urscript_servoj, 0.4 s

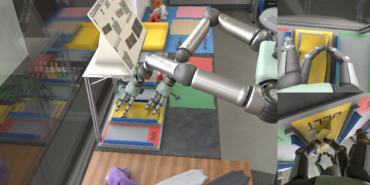R joints 110 22 -120 104 -36 -13 76, 628 24 51, 48 38 -79, -16 92 35, 0, tips 0 -13 145, 23 89 139, 0 4 147, -23 90 139. L joints 103 -3 -121 53 -59 -1 -110, 786 36 58, 53 10 -84, 18 -98 0, 0, tips 0 16 146, 23 -87 141, 0 -2 147, -23 -78 145. Torso joints 604. Base. Camera 195 1290 1097, 30 -76 -58, -94 -33 -7
servoj([1.9144, 0.3757, -2.0966, 1.8067, -0.6199, -0.2341, 1.3286]) # right
rq_move(255) # right
set_thumb([0.000, -0.013, 0.145]) # right
set_index([0.023, 0.089, 0.139]) # right
set_middle([0.000, 0.004, 0.147]) # right
set_ring([-0.023, 0.090, 0.139]) # right
servoj([1.8050, -0.0525, -2.1192, 0.9178, -1.0373, -0.0176, -1.9156]) # left
rq_move(255) # left
set_thumb([0.000, 0.016, 0.146]) # left
set_index([0.023, -0.087, 0.141]) # left
set_middle([0.000, -0.002, 0.147]) # left
set_ring([-0.023, -0.078, 0.145]) # left
set_torso([0.604])
set_base([0.000, 0.000, 0.0000])

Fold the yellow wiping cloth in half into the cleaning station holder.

servoj([1.9734, 0.3154, -2.0867, 1.8280, -0.6827, -0.2670, 1.3999]) # right
set_thumb([0.000, -0.009, 0.144]) # right
set_index([0.023, 0.088, 0.140]) # right
set_middle([0.000, -0.002, 0.144]) # right
set_ring([-0.023, 0.094, 0.136]) # right
servoj([1.8591, 0.0875, -2.0798, 1.1373, -0.9885, -0.1346, -1.8356]) # left
rq_move(254) # left
set_thumb([0.000, 0.005, 0.142]) # left
set_index([0.023, -0.088, 0.140]) # left
set_middle([0.000, 0.012, 0.140]) # left
set_ring([-0.023, -0.077, 0.146]) # left
set_base([0.000, 0.000, 0.0001])
